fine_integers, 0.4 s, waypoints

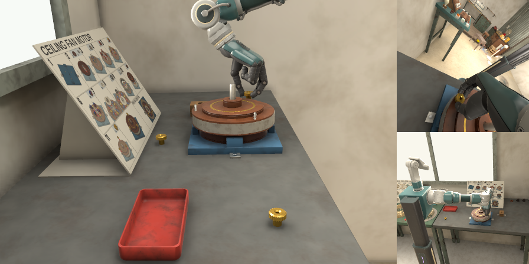R 383 -481 98, 0 0 -100, -98 21 0, 16, tips 16 30 124, 24 63 125, 6 60 125, -10 43 56, -22 42 51. Base. Camera 457 462 332, 6 -94 -34, -100 -5 -4
38349,-48137,9803,19773,-24372,20,1611,1641,3038,12385,2364,6308,12526,626,5989,12458,-1009,4274,5563,-2188,4223,5091,0,0,0

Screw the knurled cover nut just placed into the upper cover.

38555,-48089,9890,15546,-27318,77,114,1895,5323,11580,2127,4884,11995,545,5015,12045,-1061,4228,5571,-2107,4152,5119,-10,1,-1
